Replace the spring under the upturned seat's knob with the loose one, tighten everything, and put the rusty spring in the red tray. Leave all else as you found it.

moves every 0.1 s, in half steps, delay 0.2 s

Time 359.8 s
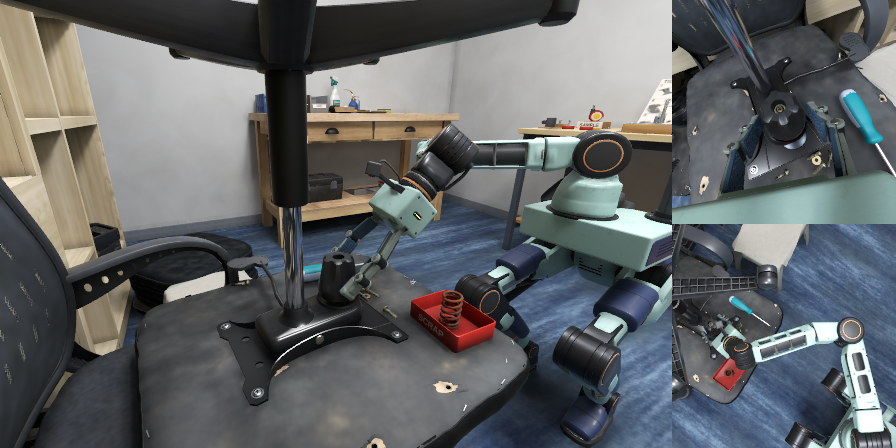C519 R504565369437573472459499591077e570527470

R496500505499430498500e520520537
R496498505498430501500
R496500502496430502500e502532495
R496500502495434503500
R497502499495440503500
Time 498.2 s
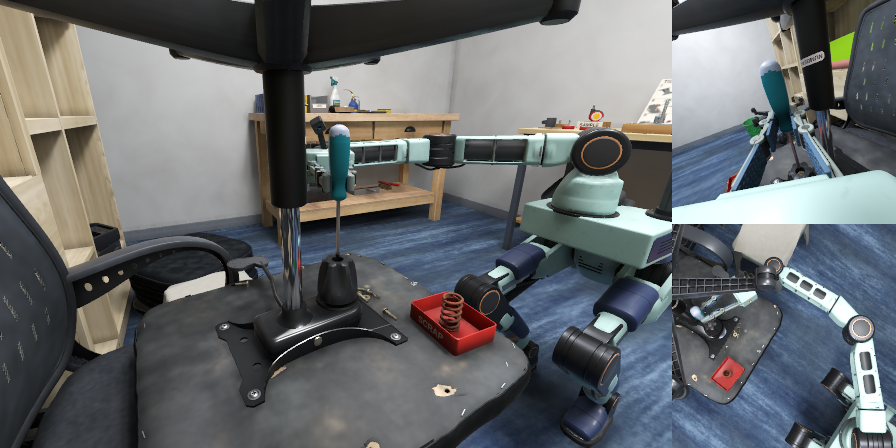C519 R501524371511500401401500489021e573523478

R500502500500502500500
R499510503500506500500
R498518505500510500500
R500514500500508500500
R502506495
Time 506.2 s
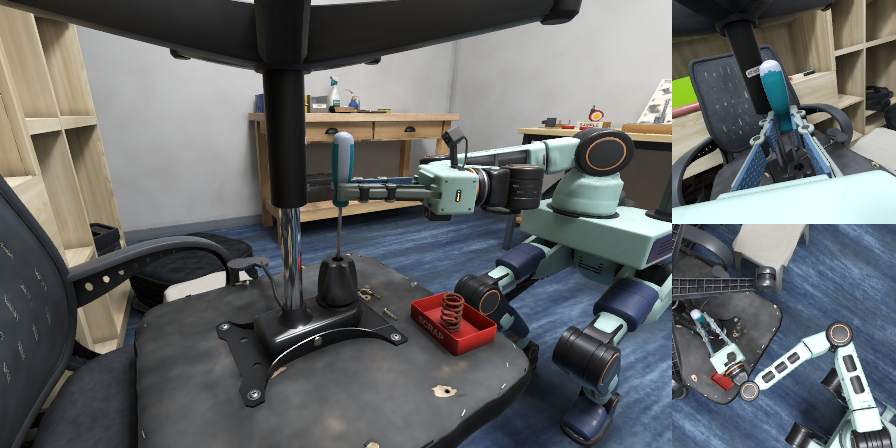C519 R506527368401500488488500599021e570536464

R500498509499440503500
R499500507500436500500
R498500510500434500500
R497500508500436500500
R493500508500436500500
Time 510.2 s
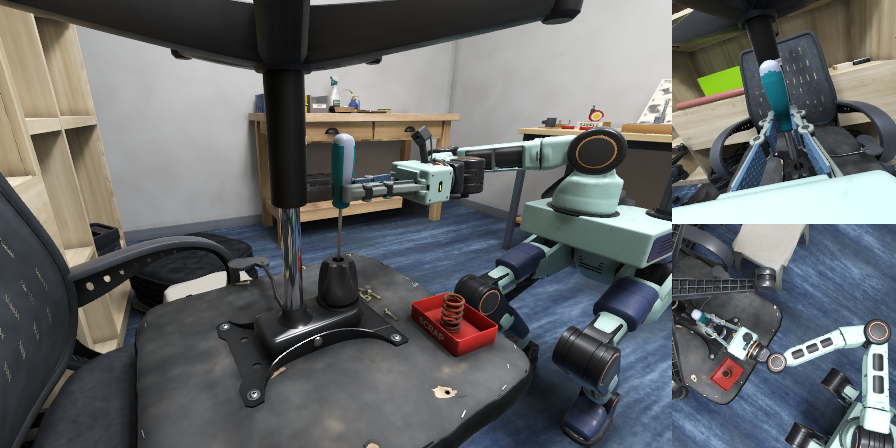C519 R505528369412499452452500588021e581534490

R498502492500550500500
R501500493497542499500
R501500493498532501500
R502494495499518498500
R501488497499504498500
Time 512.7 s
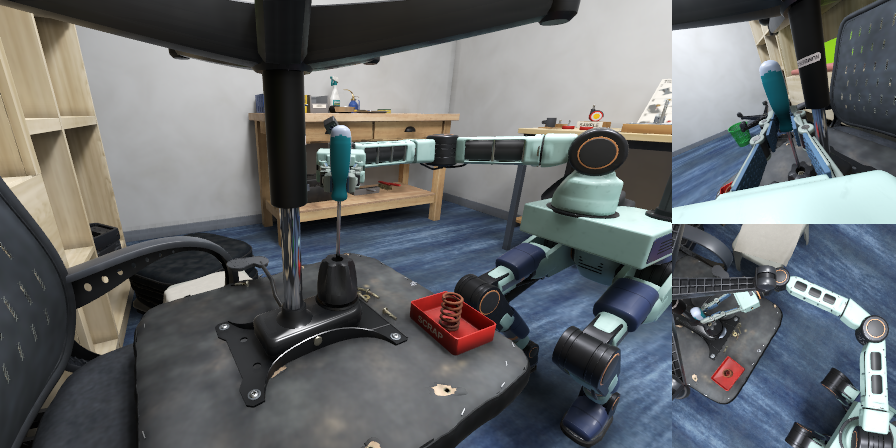C519 R502525372497500400400500503021e579525488

R497520506500498500500
R497516499
R501506493
R502504499
R501504506
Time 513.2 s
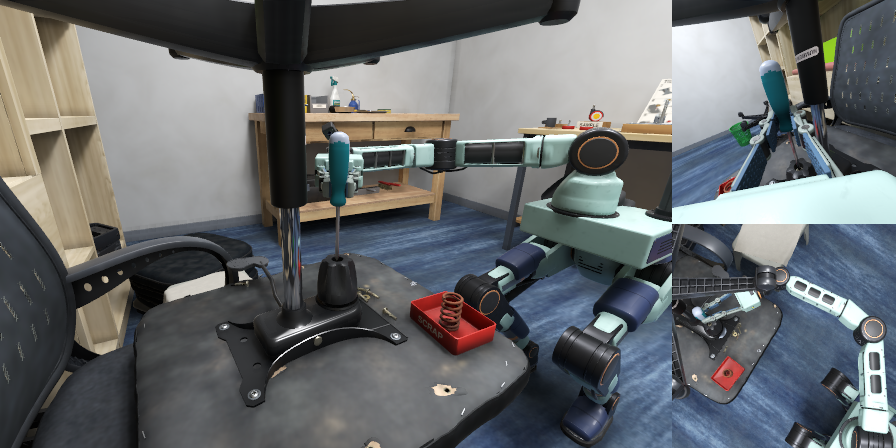C519 R501527372498499400400500502021e578528487

R503506501
R502504495
R503502496502510499500
R502504499500522500500
R503504501498534501500
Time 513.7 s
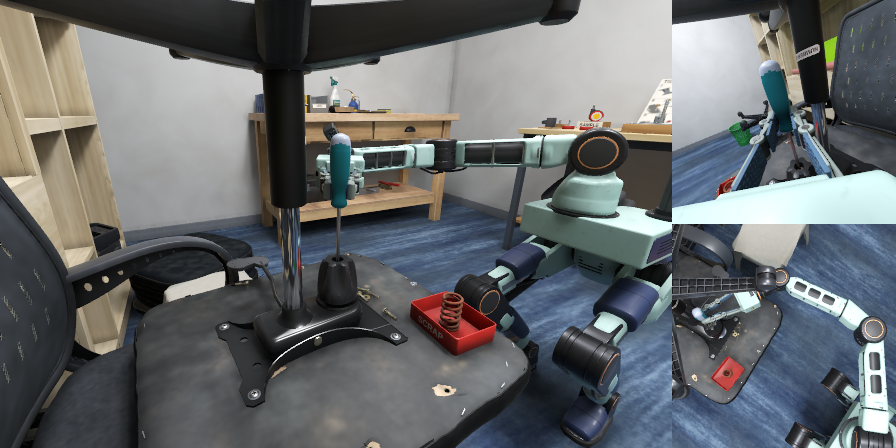C519 R502528372498500400400500502021e578527487

R504504500500542500500
R506504499500546500500
R505504497500548500500
R505504497500548500500
R505504497500548500500
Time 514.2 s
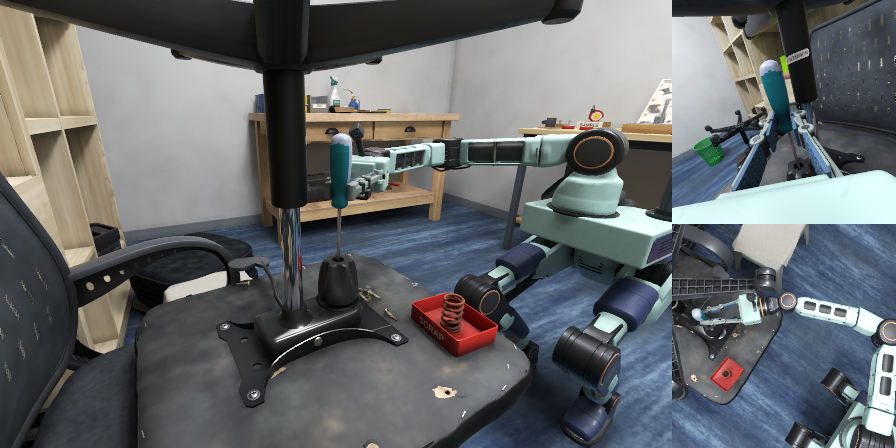C519 R503527371466500406406500534021e588528501

R504504495500546500500e489488488
R503504494500546500500
R502504495500548500500
R502504495500548500500
R502502495500548500500e445502418
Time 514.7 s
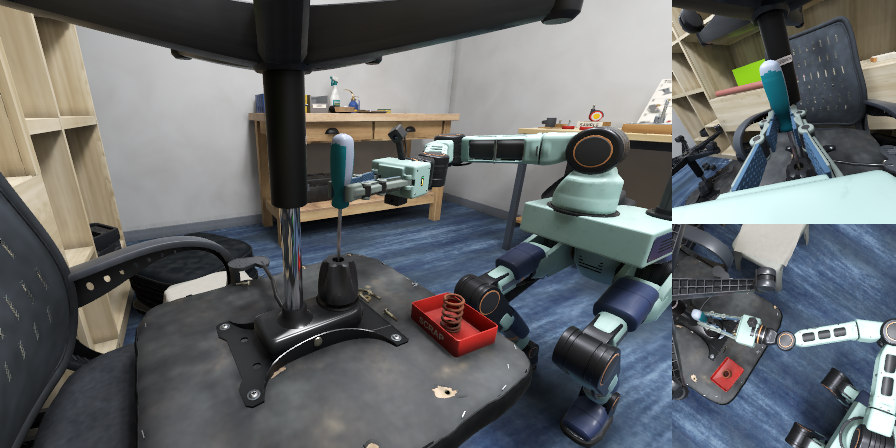C519 R505528370428500430430500572021e588525501

R501502493500548500500
R501502493500550500500
R501502493498548501500
R502502495498542501500
R500500496500534500500
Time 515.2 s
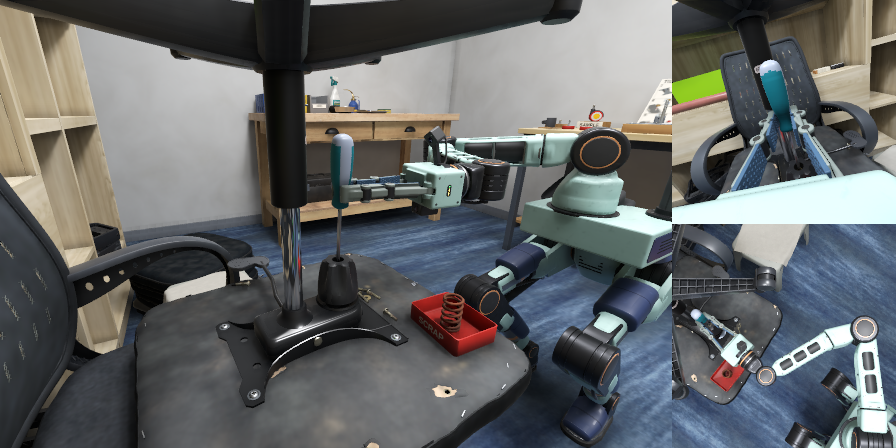C519 R505528368405500469469500595021e574526479

R498494496500520500500
R499490498500504500500
R499486503500482500500
R499490507500464500500
R497494508502450499500
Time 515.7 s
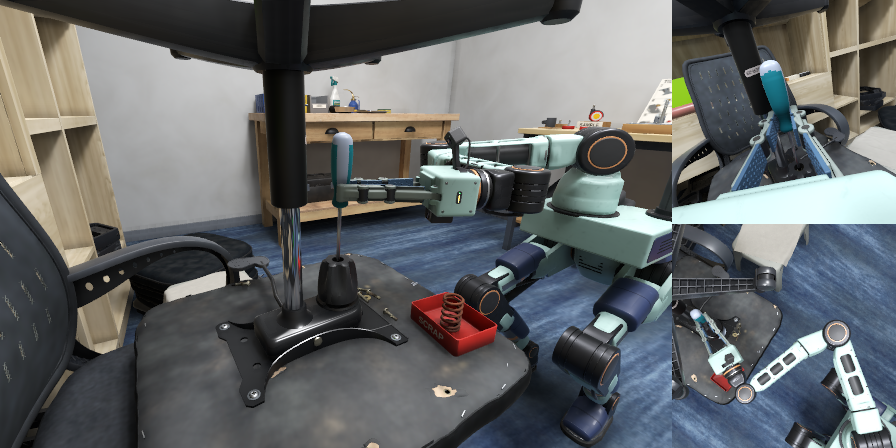C519 R506527367400500492492500600021e568527461

R497498506502440499500
R498500505501436497500
R498500505501436497500
R497500506500434500500
R495500507500434500500
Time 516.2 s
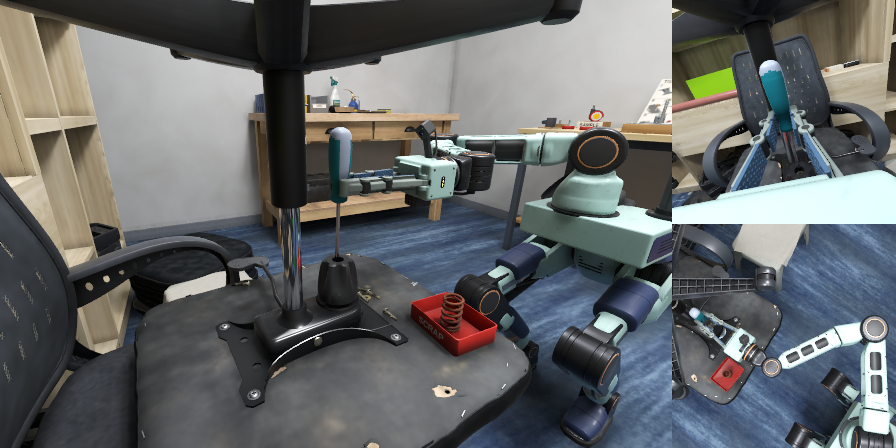C519 R504526369414501449449499586021e581524491

R494498510502436499500
R495498507500436500500
R494498506499438498500
R491498505499438498500
R493496504500442500500
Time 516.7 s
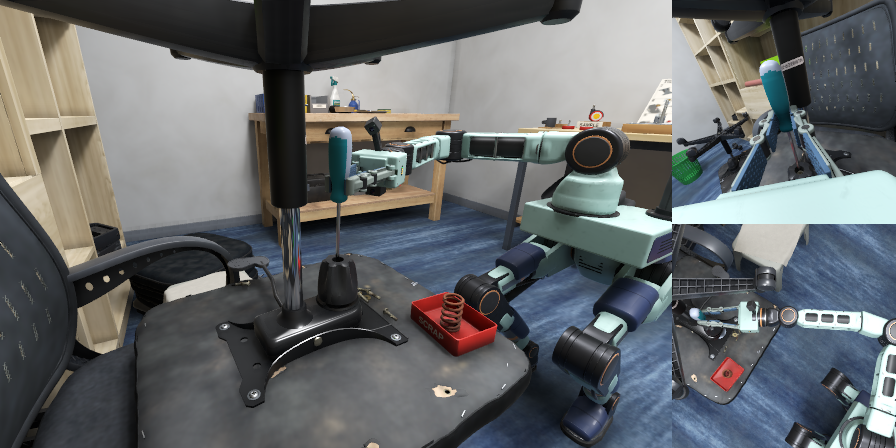C519 R503525371459501409409499541021e589523502

R494498501498450501500
R496498500498462501500
R499500498500482500500
hold
hold
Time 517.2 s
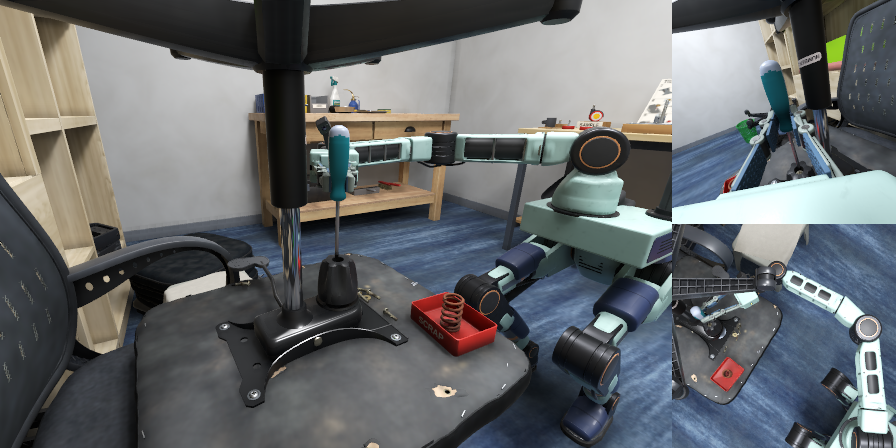C519 R501525372508500400400499492021e575522481

hold
R501510502500504500500
R501520502500508500500
R501516497e510518515
R503506492
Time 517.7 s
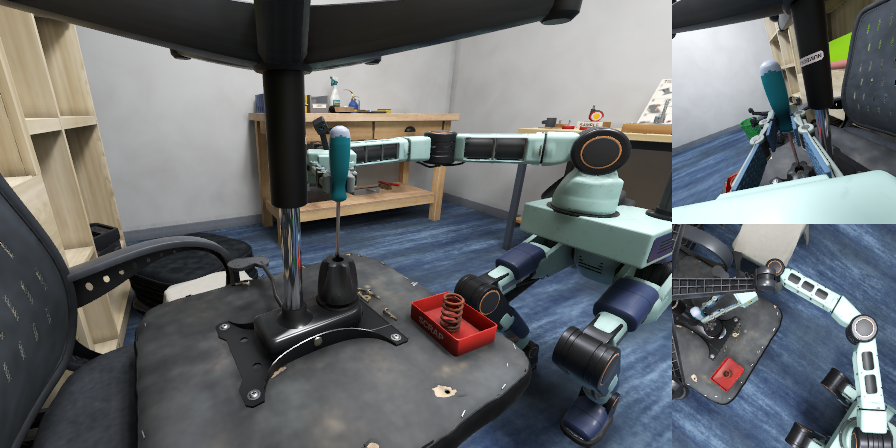C519 R501525372508501400400500492021e575522481

R502504499
R501504506
R502504504
R503502496502502499500
R504502495502510499500
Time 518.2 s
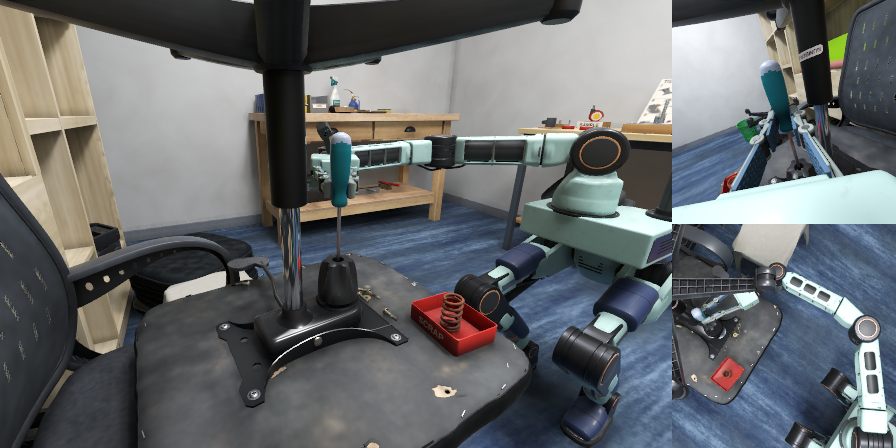C519 R502527372505500400400499495021e576525483

R504504498499522498500
R503504501499534498500
R505504502500542500500
R505504502500546500500
R504504500500546500500
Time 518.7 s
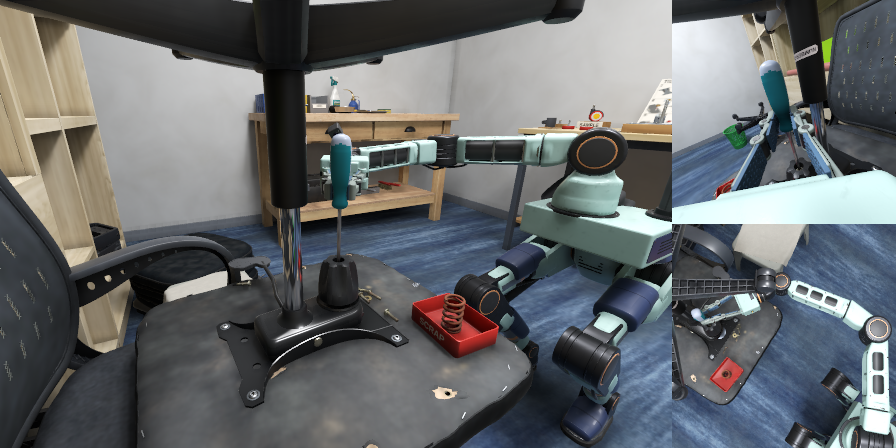C519 R502528371489500401401500511021e581525492

R505504497500548500500
R505504497500548500500
R505504497500546500500
R503504496500546500500e486506482
R502504495502548499500
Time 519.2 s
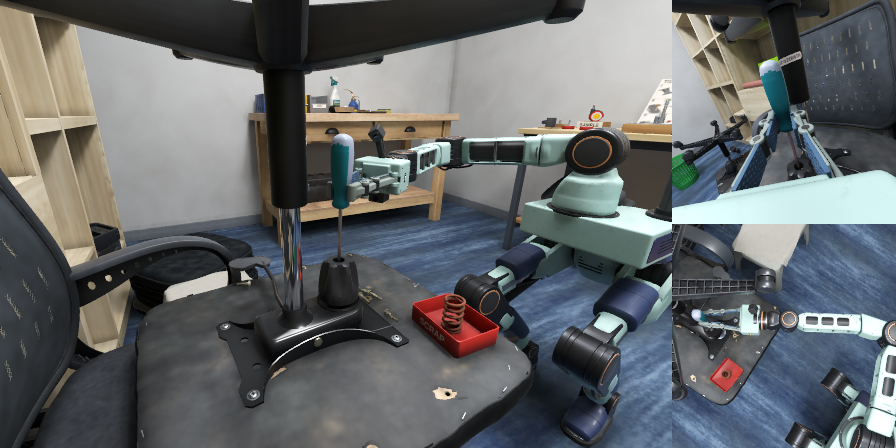C519 R504528371447499415415500553021e591528503

R502504495502548499500
R502502495500548500500
R502502495500548500500
R501502493500548500500
R501502493500548500500
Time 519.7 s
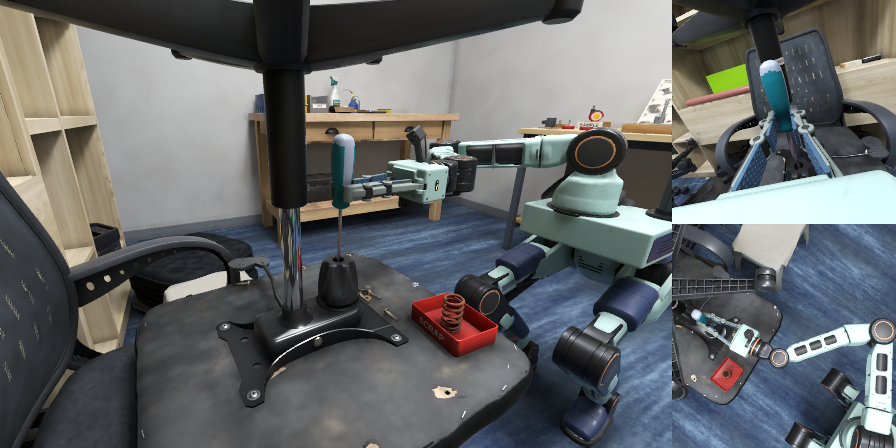C519 R505528369415500447447500585021e582530493

R499502494500548500500
R499500494499548498500
R499500494499542498500
R501500493500532500500
R500494496500518500500
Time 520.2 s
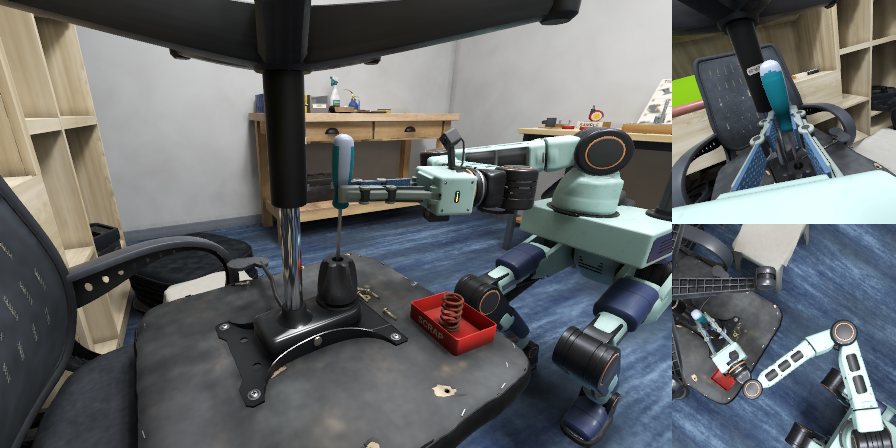C519 R506528368401500489489500599021e569533464

R500488500498502501500
R502488504498482501500
R500492504501464502500
R499496507501450502500
R500498509499440503500
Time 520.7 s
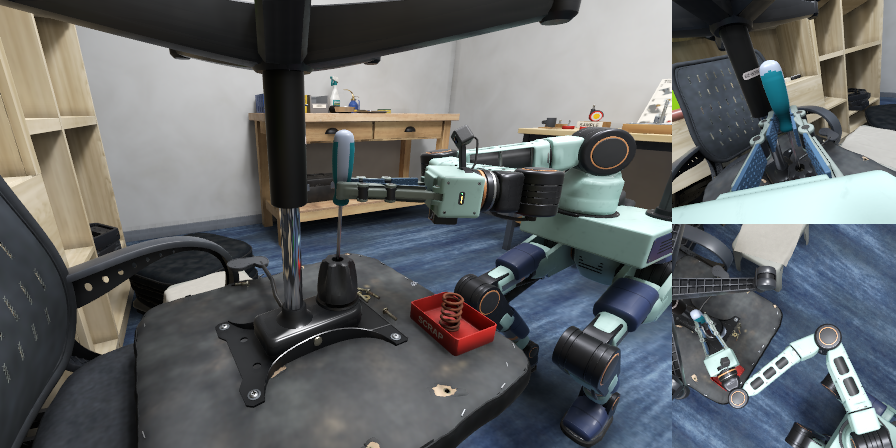C519 R506527367400500499499500600021e567532456

R500498509499436503500e567494652
R500500509500436500500e574492631
R497500508500436500500
R496498509500434500500
R495500507502434499500
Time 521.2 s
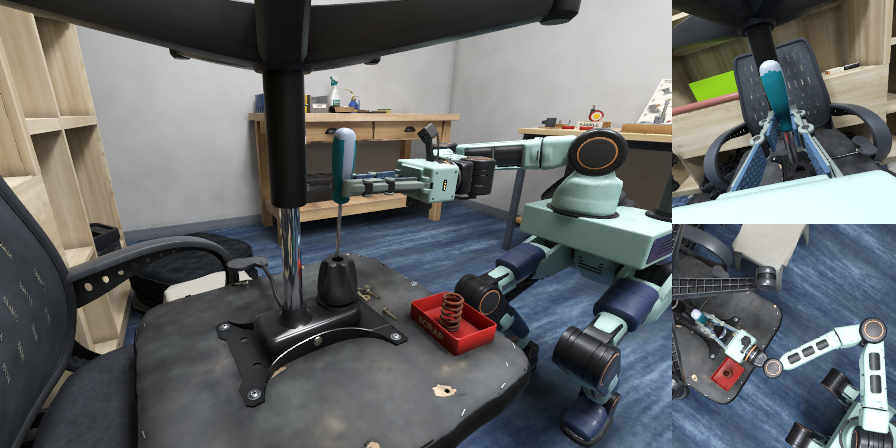C519 R506526369414498449449500586021e582531492

R493498508502434499500
R490498507502436499500
R489498506502440499500
R490498503504444498500
R493496499504450498500
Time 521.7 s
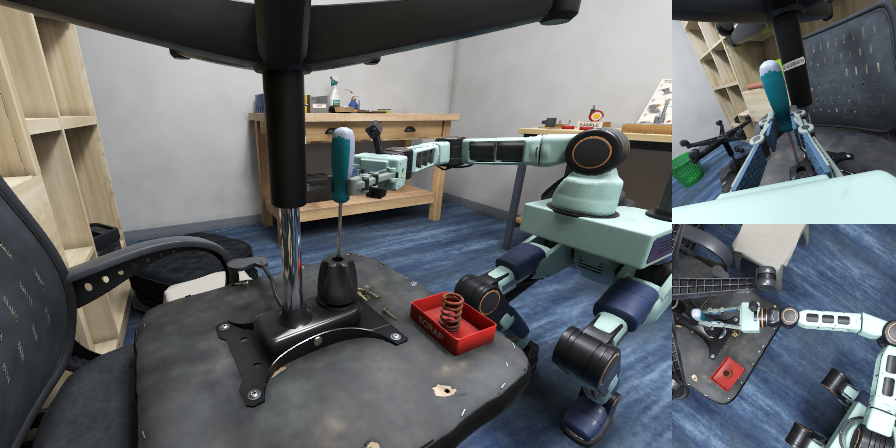C519 R504525371459498409409500541021e589527502

R496496497502464499500
R499498498500482500500
hold
hold
hold
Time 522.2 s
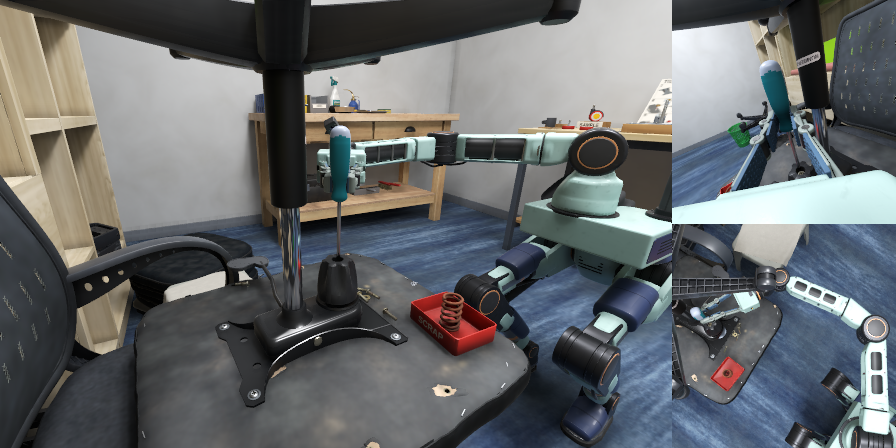C519 R502525371497500400400500503021e579523488

R497512504500498500500
R497522506
R497516499
R499506494
R502504499
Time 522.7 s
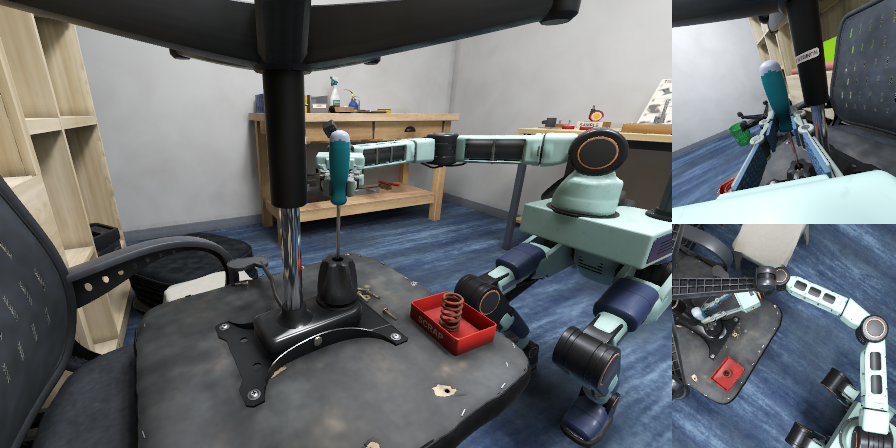C519 R501527372498500400400500502021e578524488

R503502505e502512504
R501502502
R503502496
R503502496502510499500
R502504499500522500500
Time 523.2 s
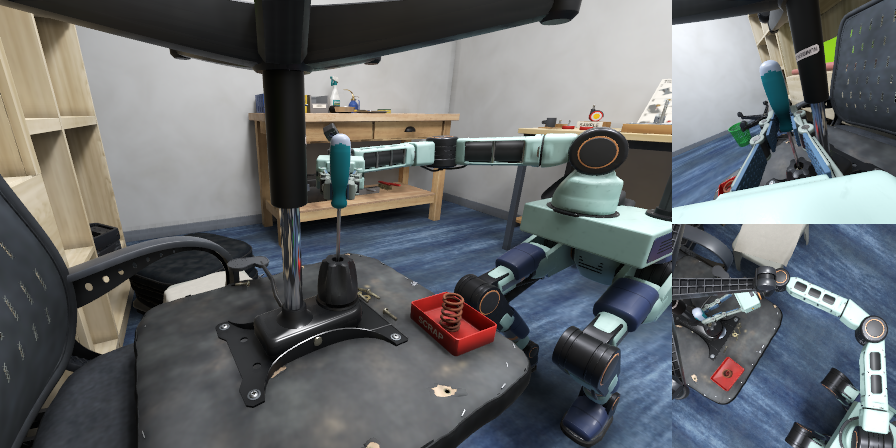C519 R502528372498499400400500502021e579526488

R504506500500534500500
R506506499500544500500
R506506499500546500500
R506506499500548500500
R505506497500546500500
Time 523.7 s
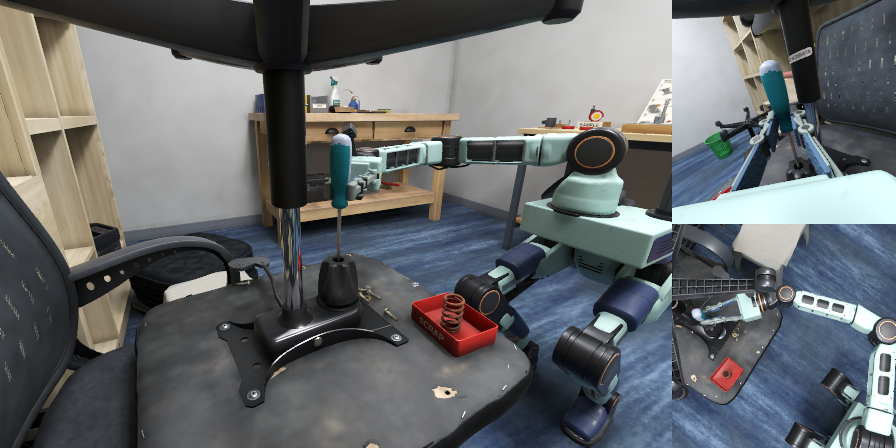C519 R503528371474500404404500526021e586526499

R504506495500546500500
R504504495502548499500e491500491
R503504494500548500500
R503504494500548500500e463506456
R502504495500548500500
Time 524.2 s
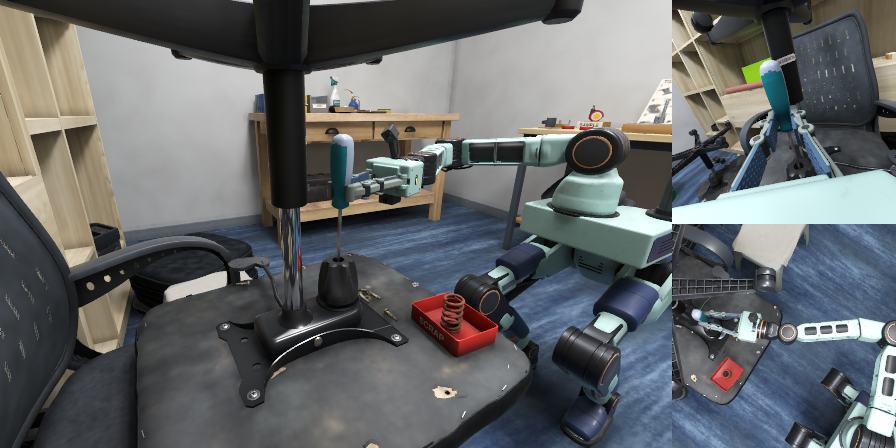C519 R504528370435500424424500565021e590528502

R502504495500550500500
R502502495500548500500
R502502495500548500500
R500502496498548501500
R500502496498542501500
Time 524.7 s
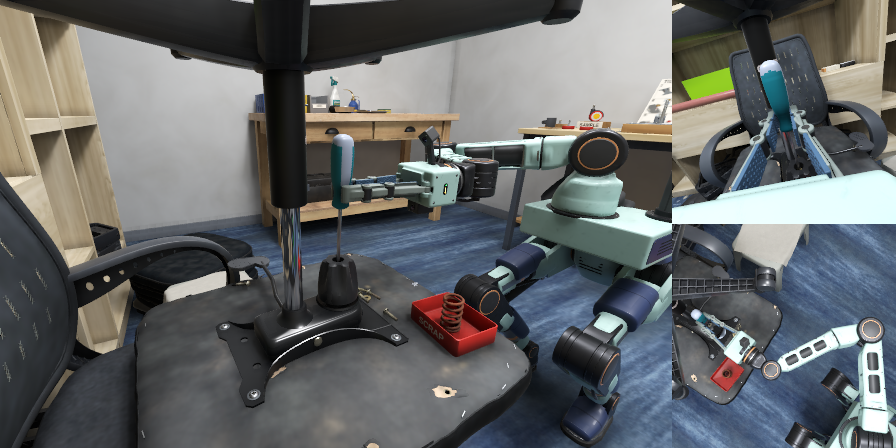C519 R505528369408500461461500592021e577531484

R500500496500534500500
R501496497500520500500
R502490499500504500500
R501486502500482500500
R501490506500464500500
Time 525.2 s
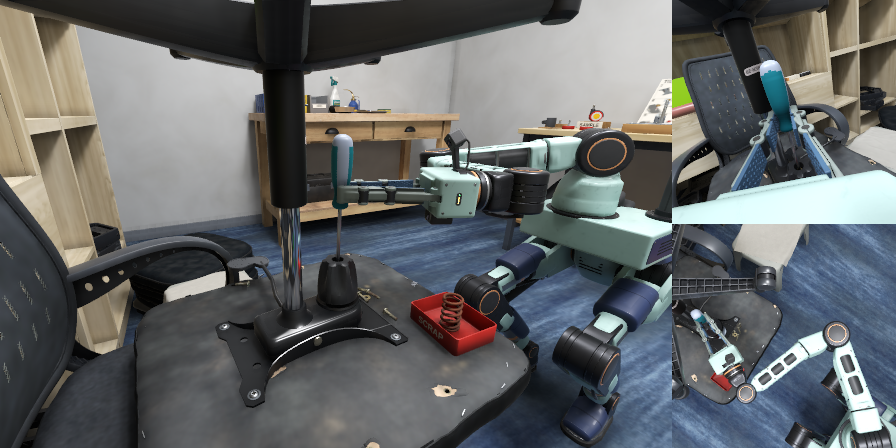C519 R506528368400500492492500600021e568532460

R500494509500450500500
R500498509501442502500
R497500508501438502500
R497500508500434500500
R497500508500434500500
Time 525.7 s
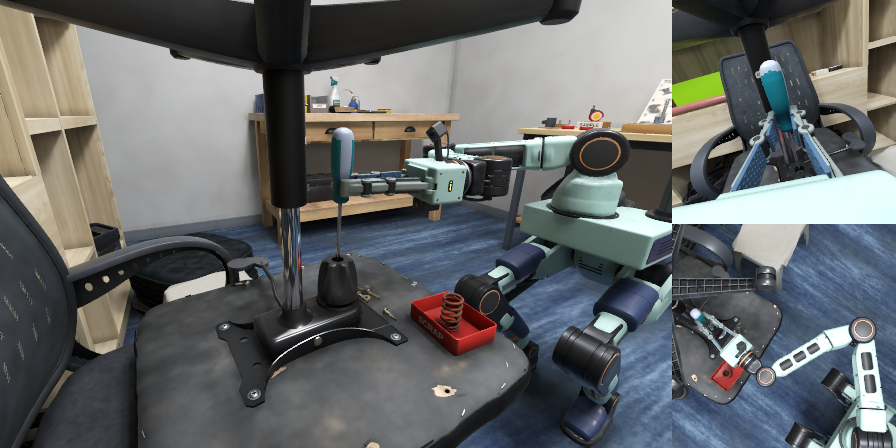C519 R505526369408499460460500592021e577530485

R496498509500434500500
R493498508499436498500
R490498507501436497500
R489498506502438499500
R490496503502440499500
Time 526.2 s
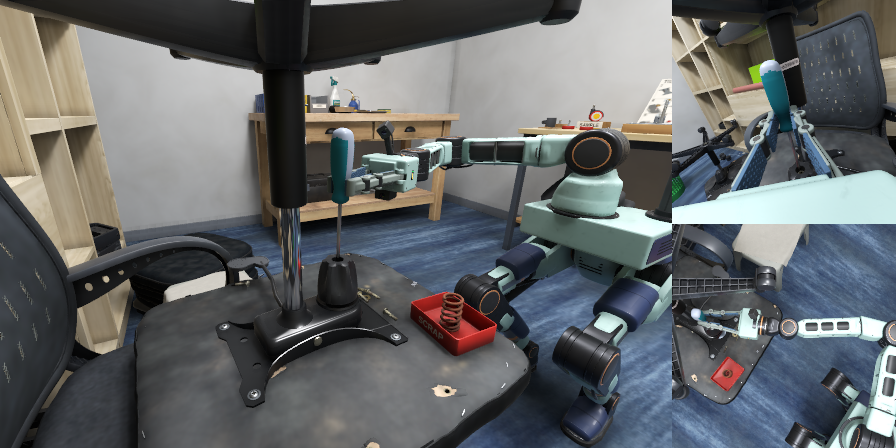C519 R504525371448499415415500552021e590527503

R494496501502444499500
R495498498500450500500
R495498498500464500500
R499498498500482500500
R502498499
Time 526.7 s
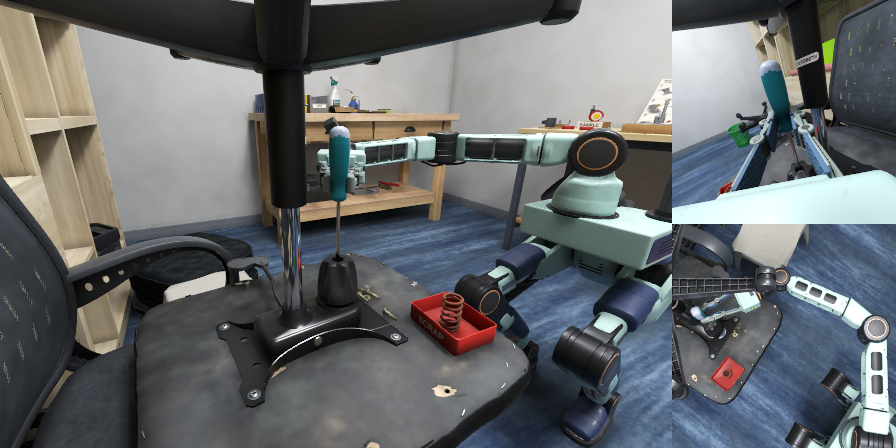C519 R501525372501500400400500499021e577522486

hold
hold
R499510503500502500500e506514508
R499520503500504500500
R499516498500504500500
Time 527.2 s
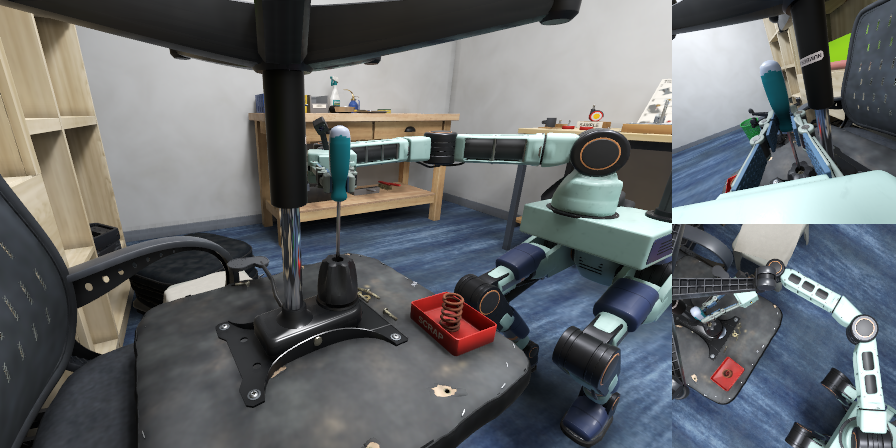C519 R501525372508500400400500492021e574522481

R501506493
R502506499
R503506505
R503506501
R502502495
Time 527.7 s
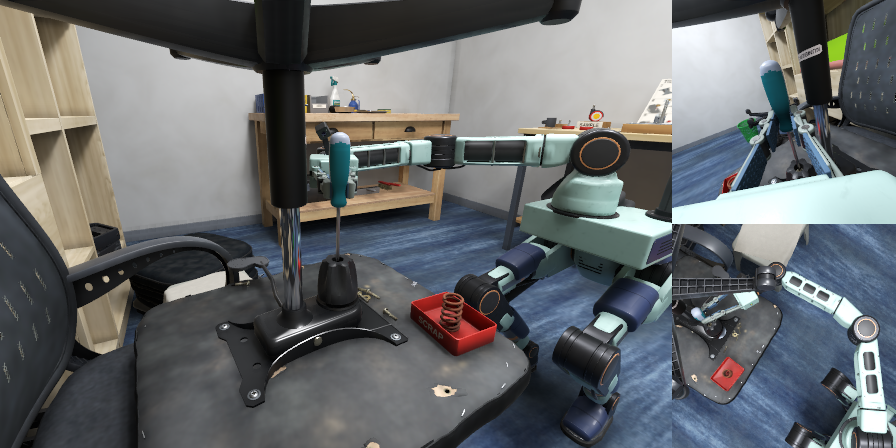C519 R501527372506500400400500494021e575525482

R503502496502510499500
R503504501500522500500
R504506503498534501500
R504506500500544500500
R506506499500546500500
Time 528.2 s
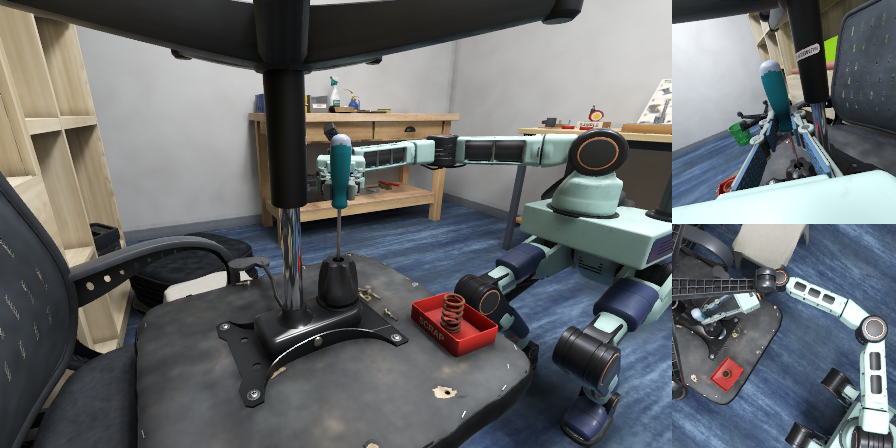C519 R502528371494500400400500506021e578525488

R506506499500546500500
R505506497500548500500
R505506497502548499500
R504506495500546500500e504510503
R504506495500548500500
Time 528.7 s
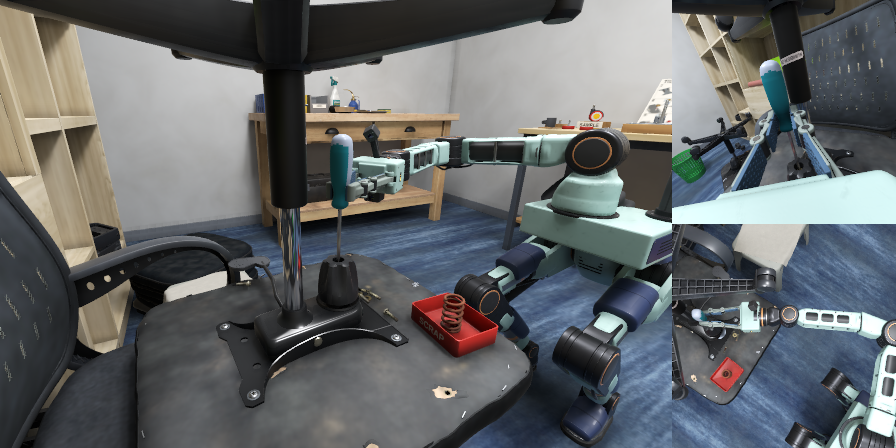C519 R504528371451499413413500549021e590527503

R503504494500548500500
R502504495500550500500
R502504495500548500500
R502504495500548500500
R499502494499550498500
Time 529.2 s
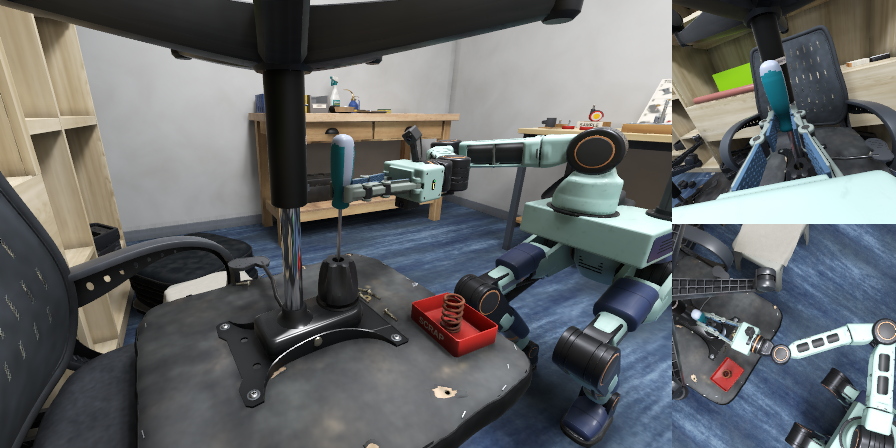C519 R505528370418499443443500582021e585529497

R499502494499550498500
R501502493500550500500
R501502493500548500500
R501502493500542500500
R500500496500534500500
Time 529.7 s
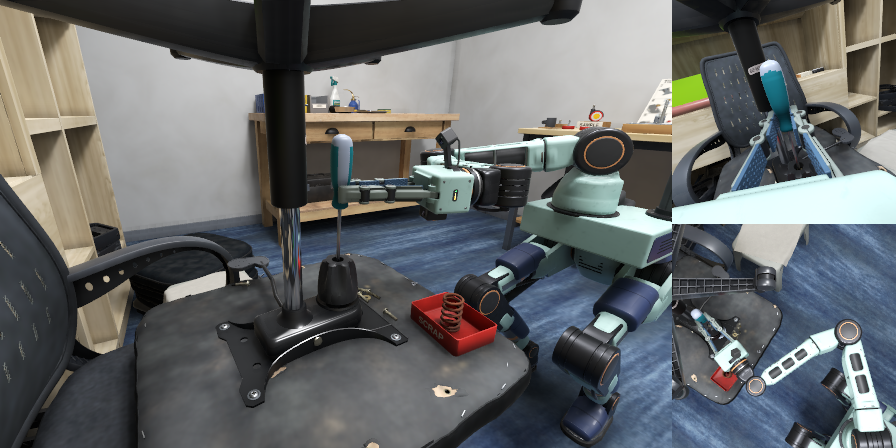C519 R506528368401500484484500599021e571533470

R501496497500520500500
R500490500500504500500
R501486502501482502500
R503490505501464502500
R502496508499450503500
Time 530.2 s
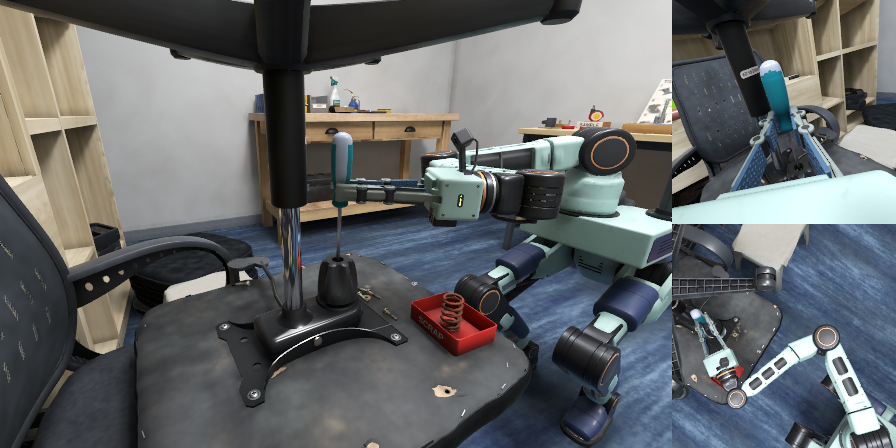C519 R506527367400500502502500600021e567533452

R500498509499442503500
R501498511499436503500e566482651
R500500509501436502500e574474640
R498500510500436500500e572478611
R496500509499436498500
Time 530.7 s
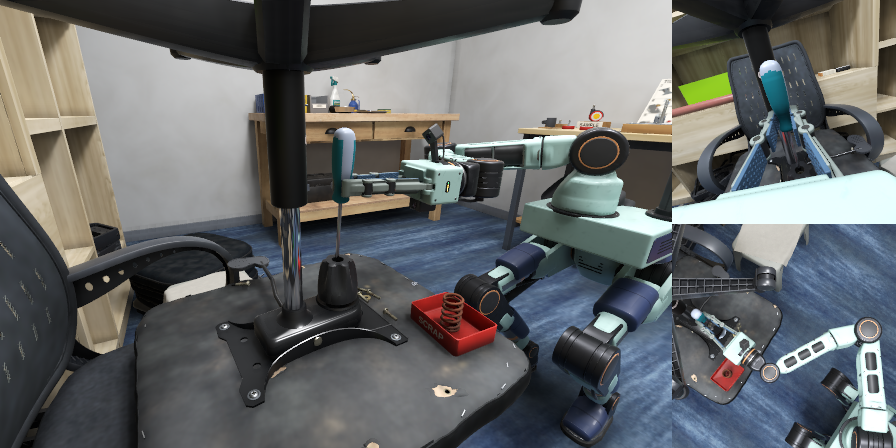C519 R506526369411497454454500589021e578531485

R493500508502436499500
R490500507502436499500
R492498506502438499500
R491498505504440498500
R489498501504442498500
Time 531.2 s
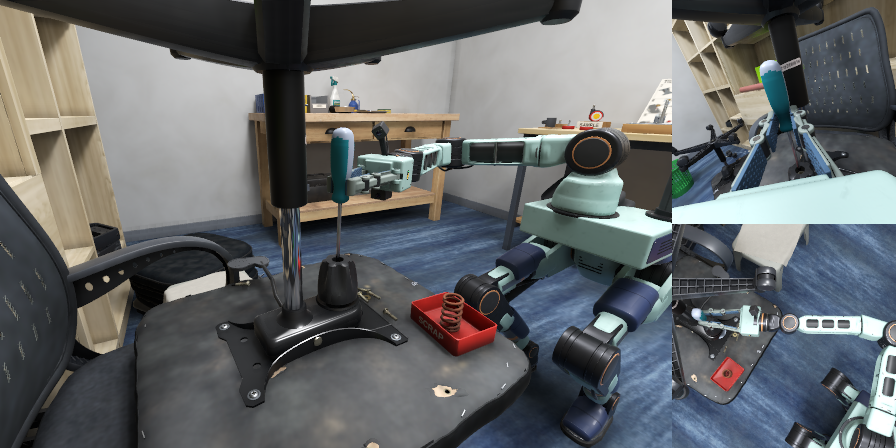C519 R504525371452498412412500548021e591528503

R492496497502448499500
R495498498502460499500
R499498498502480499500
hold
hold
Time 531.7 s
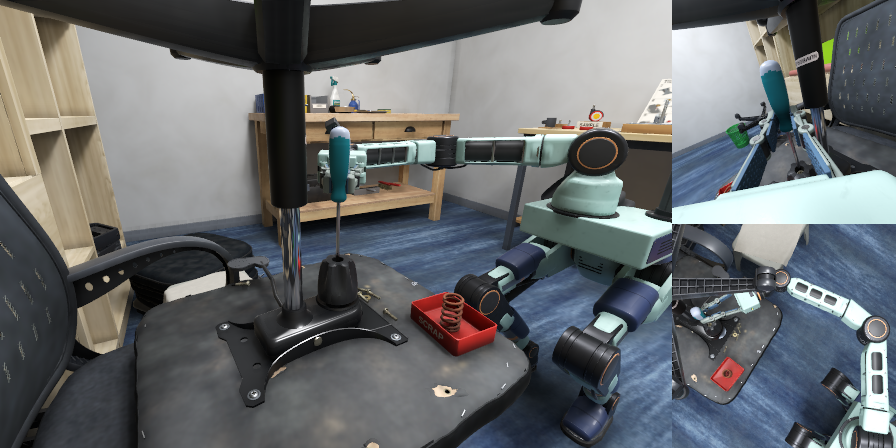C519 R501525372497500400400500503021e579525489

hold
R499512503498506501500
R499520503498510501500
R499514498500508500500
R502506495e501508502
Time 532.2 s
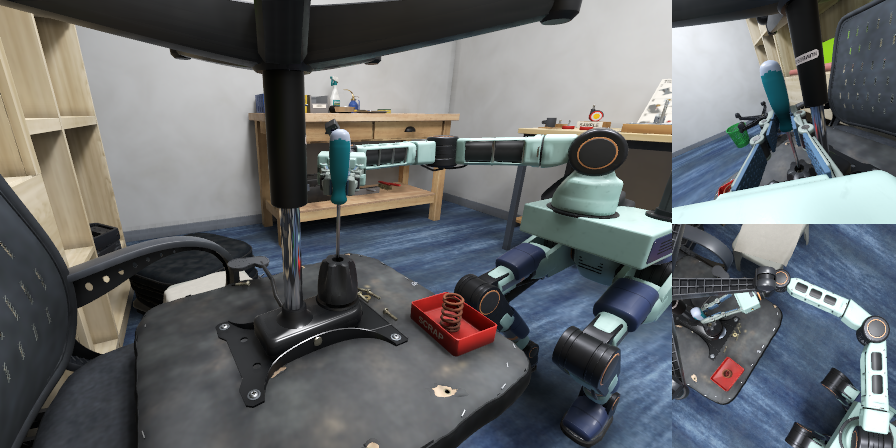C519 R502527372494500400400500506021e579526489

R502506499
R501506506
R503506501
R502502495
R502504495502510499500
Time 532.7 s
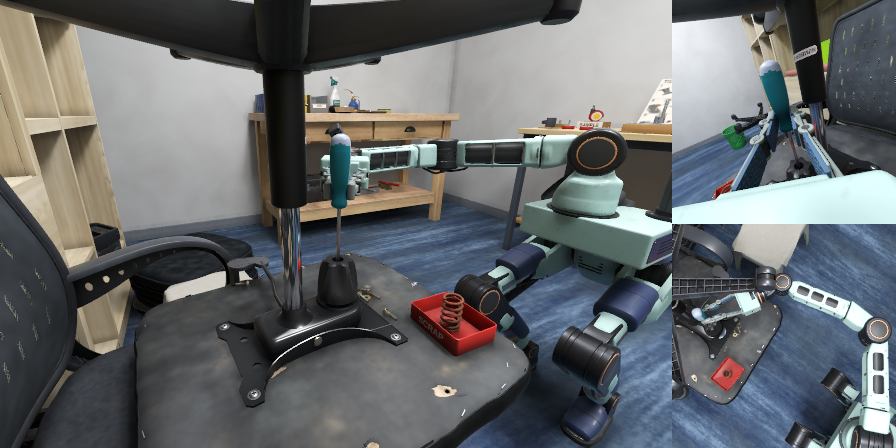C519 R502528372492500400400500508021e581528491

R502504499500522500500
R503506501498534501500
R504506500500544500500
R504506500500546500500
R504506498500546500500
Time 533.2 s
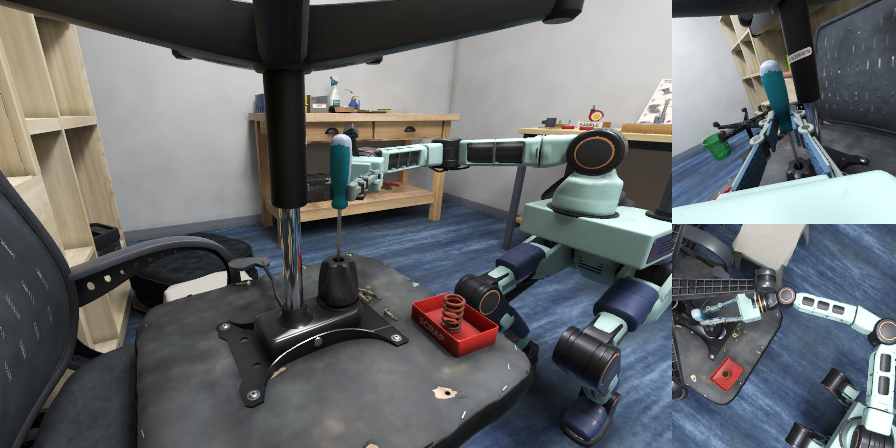C519 R503528371472500404404500528021e585528497

R505506497500546500500
R504504495500546500500e494490494
R503504496499546498500
R502504495500548500500
R503504494500548500500e455498445
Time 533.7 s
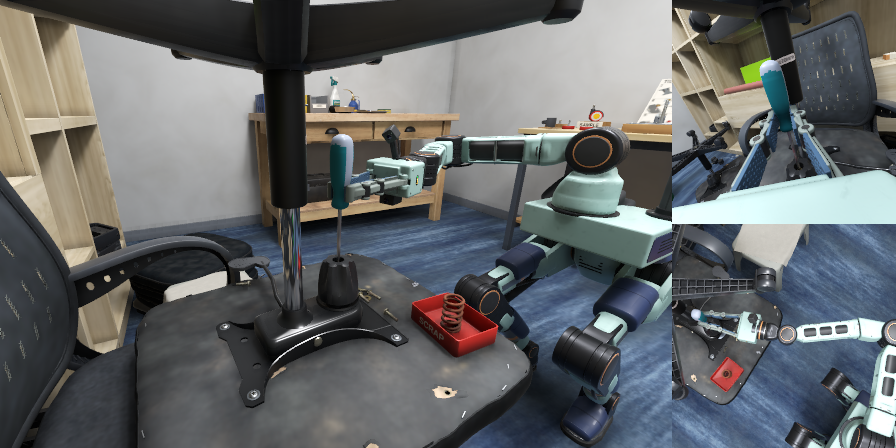C519 R504528370433500425425500567021e590526503

R502504495500548500500
R502502495500548500500
R502502495500550500500
R502502495500550500500
R499502494500548500500
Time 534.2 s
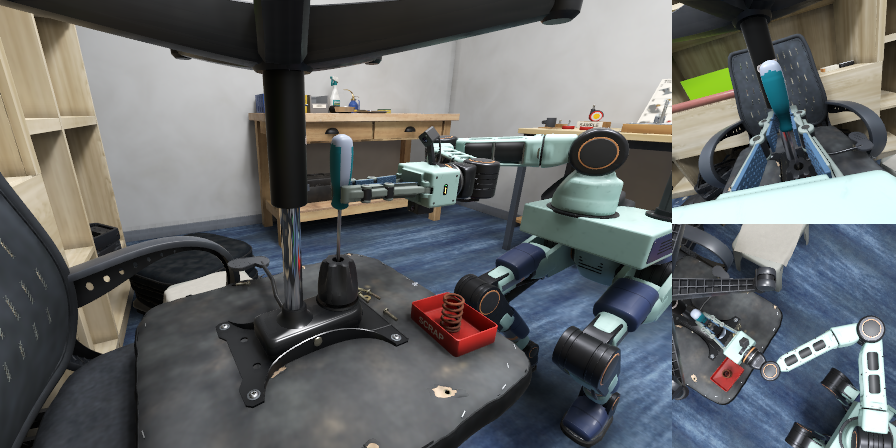C519 R505528369408500462462500592021e578526487

R499502494499542498500
R500500496497532499500
R501496497500518500500
R502490499500504500500
R499486503500484500500
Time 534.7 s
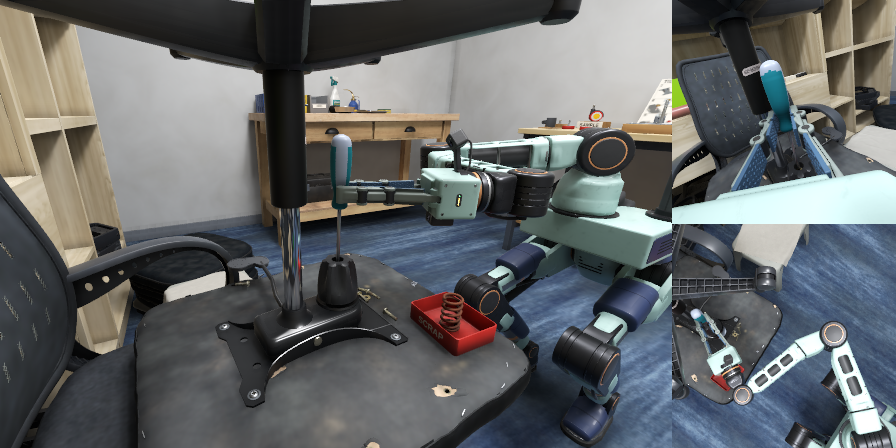C519 R506528367400500498498500600021e567528458

R498490505500464500500
R497494508500448500500
R498498505501442497500
R497498506501438497500
R497498506502434499500
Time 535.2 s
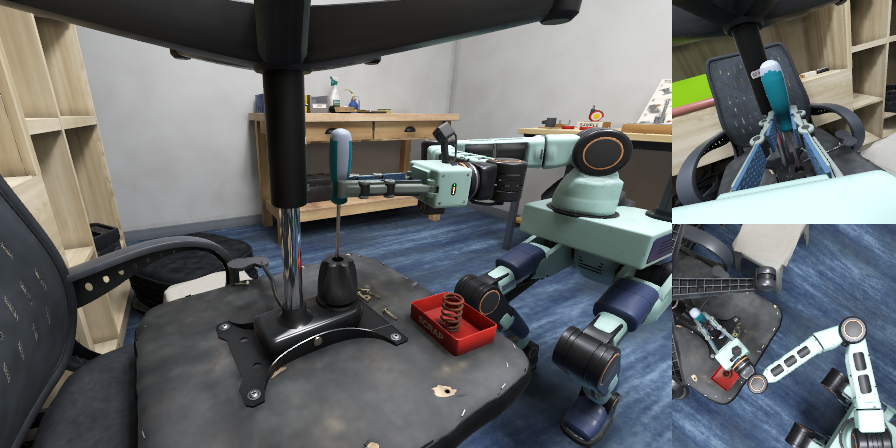C519 R505526368404500471471500596021e571526473

R498500505502434499500
R497500508500434500500
R497498508500436500500
R495498507500436500500
R492498506500436500500
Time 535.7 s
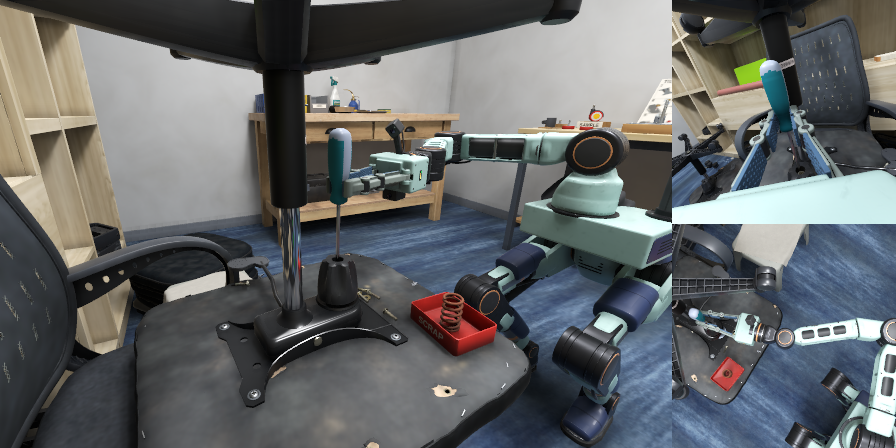C519 R504526370438501422422500562021e588523501

R492498506500438500500
R494498506499444498500
R495498503499450498500
R496498502498462501500
R500498500498482501500
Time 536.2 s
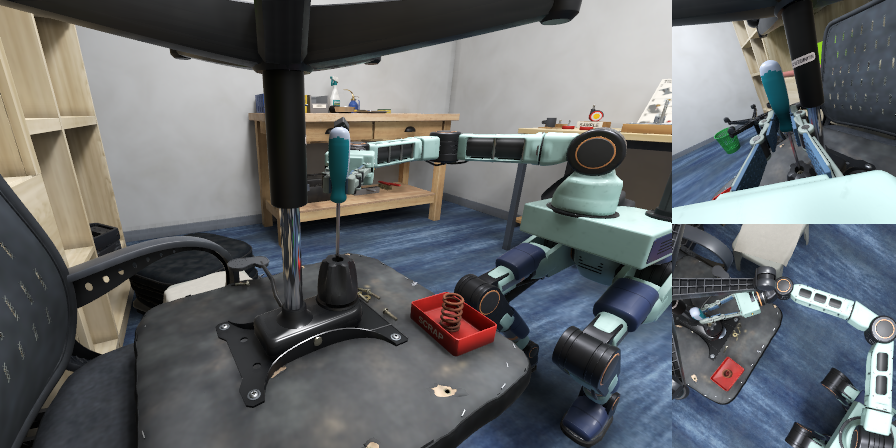C519 R502525371490501400400500510021e582523494

hold
hold
hold
R499512503500506500500e507510512
R499520503500512500500e516520526
